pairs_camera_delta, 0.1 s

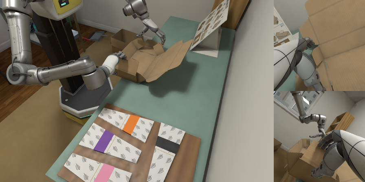R -105 -144 914, 30 6 95, 36 -93 -5, 74, tips 11 6 134, 25 96 136, 7 96 135, -11 97 131. L 81 -329 1098, -14 74 66, -94 -31 14, 104, tips 6 39 115, 25 -142 112, 7 -142 112, -11 -143 108. Base. Camera 1525, 0 -65 -76

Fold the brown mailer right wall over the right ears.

R: position x=+0 y=+0 z=+0 thumb thumb_x=+0 thumb_y=+0 thumb_z=+0 index index_x=+0 index_y=+0 index_z=+0 middle middle_x=+0 middle_y=+0 middle_z=+0 ring ring_x=+0 ring_y=+0 ring_z=+0 | L: position x=+0 y=+2 z=+3 rotation rx=+0.0 ry=+0.1 rz=-0.1 thumb thumb_x=+0 thumb_y=+0 thumb_z=+0 index index_x=+0 index_y=+0 index_z=+0 middle middle_x=+0 middle_y=+0 middle_z=+0 ring ring_x=+0 ring_y=+0 ring_z=+0 | base forward=+0 left=+0 turn_left=+0.0
